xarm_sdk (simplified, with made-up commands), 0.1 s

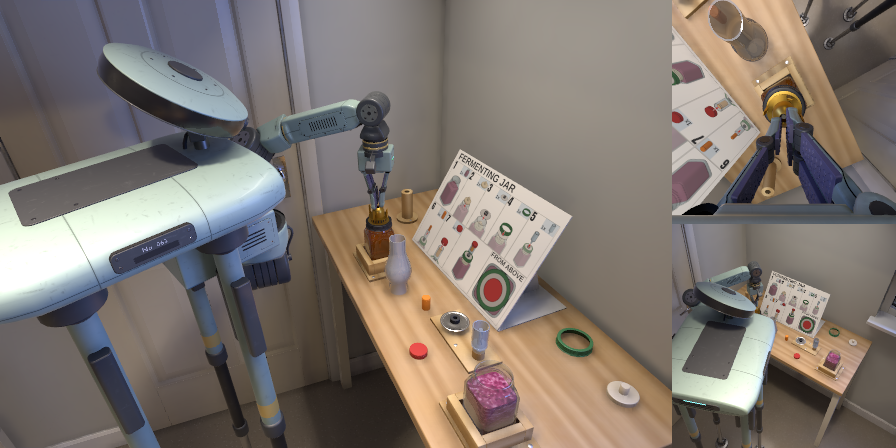R 587 4 200, 0 -1 -100, -59 81 -1, 5. Base. Camera -134 -778 772, 51 69 -51, 77 -63 -9
arm.set_servo_cartesian([586.6, 3.5, 199.8, -179.6, 0.0, -144.2])
arm.set_gripper_position(36)
base.move(0.0, 0.0, 0.0)

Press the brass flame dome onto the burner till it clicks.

arm.set_servo_cartesian([586.4, 2.5, 204.8, -180.3, 0.0, -144.2])
arm.set_gripper_position(107)
base.move(-0.1, 0.1, 0.0)
